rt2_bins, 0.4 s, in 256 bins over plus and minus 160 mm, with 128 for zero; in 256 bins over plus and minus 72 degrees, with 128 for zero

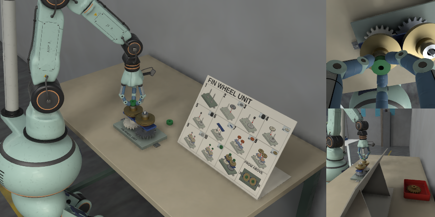R 294 -92 985, -1 0 -100, -68 -74 0, 23, tips 0 -19 146, 19 5 146, -16 12 146. Base. Camera -530 -1317 1883, 53 66 -54, 78 -62 1

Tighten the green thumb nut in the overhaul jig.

0 128 128 128 129 128 105 240 128 128 128 127 130 128 127 126 128 128 128 128
